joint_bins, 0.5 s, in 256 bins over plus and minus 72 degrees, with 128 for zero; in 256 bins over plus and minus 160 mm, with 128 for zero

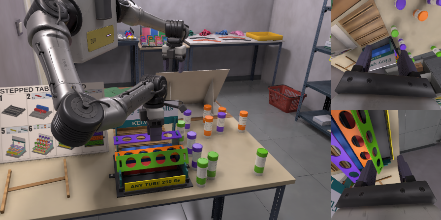R joints 49 43 -81 125 49 -97 51, 359 -172 214, 6 -13 -99, 48 -86 14, 50. L joints 58 50 -69 140 74 -103 -13, 331 189 349, 0 0 -100, 99 -13 0, 60. Torso joints 532. Base. Camera 619 -957 695, -25 87 -42, 96 28 2

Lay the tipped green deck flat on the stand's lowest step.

122 117 118 119 114 128 135 135 128 128 128 128 128 128 128 162 128 128 128 128
